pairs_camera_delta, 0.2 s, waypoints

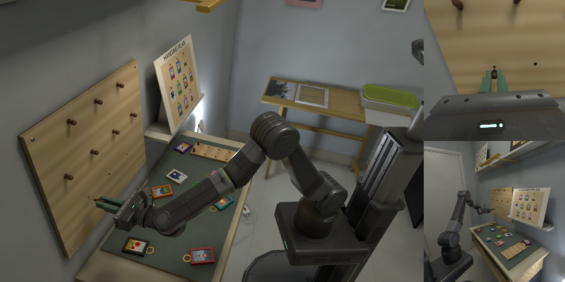R -327 183 910, -95 -22 21, 30 -55 78, 11. Base. Camera 953, 6 -81 -59

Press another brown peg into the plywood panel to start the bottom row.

position x=-15 y=-4 z=+4 grip=-11 | base forward=+0 left=+0 turn_left=+0.0
